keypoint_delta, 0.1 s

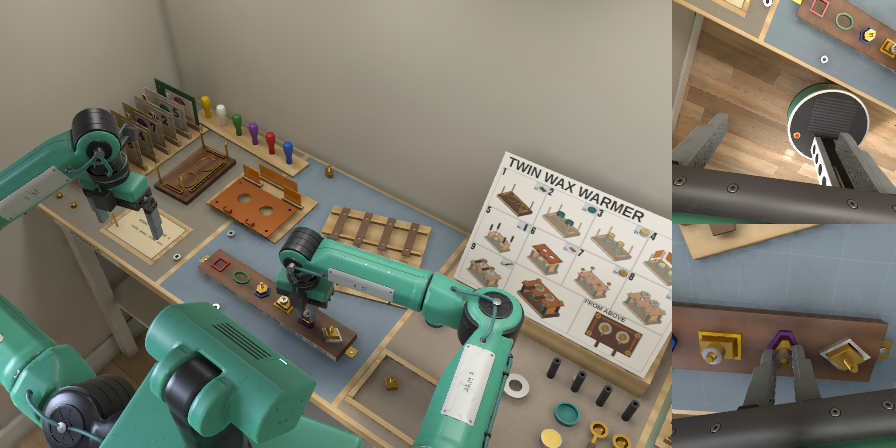R -75 1121 784, 0 100 0, 93 0 -37, 17. L -395 852 802, 1 100 0, 93 0 -37, 110. Base. Camera 1166, -1 73 68, 100 1 0

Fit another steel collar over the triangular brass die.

R500500501486500504515500494 L500500500 B500500500
